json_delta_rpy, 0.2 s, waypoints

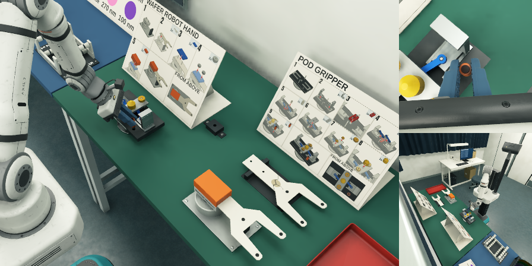R 482 129 90, 42 -42 -81, -71 -71 0, 15. Base. Camera 24 -737 1142, 42 49 -76, 75 -66 0

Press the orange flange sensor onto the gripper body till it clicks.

{"arm": {"position": {"x": -0.5, "y": 0.8, "z": -4.3}, "rotation": {"roll": 0.0, "pitch": 0.4, "yaw": 0.0}, "grip": 0.00}, "base": {"forward": 0.4, "left": 0.0, "turn_left": 0.0}}
